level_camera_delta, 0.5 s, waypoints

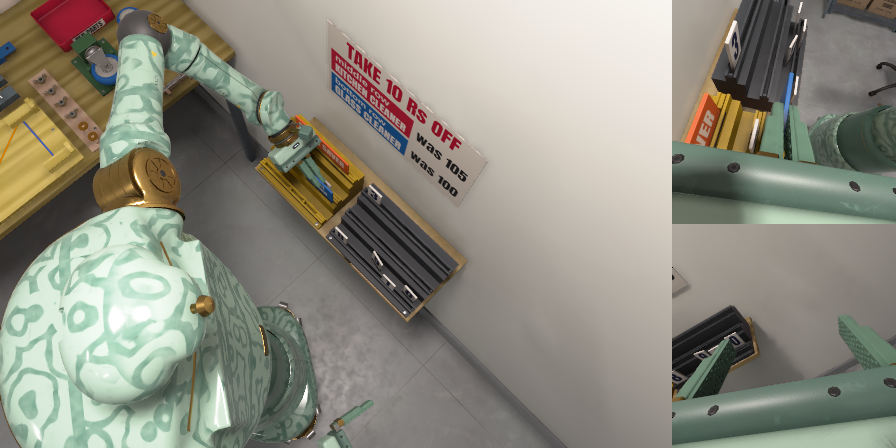R 95 1152 -70, 80 29 52, 49 18 -85, 110. L -38 1185 481, 54 64 -55, -72 1 -70, 4. Base. Camera 1373, 0 95 30, 100 0 0

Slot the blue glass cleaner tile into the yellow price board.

R500500500 L407541566500500500496 B500500500
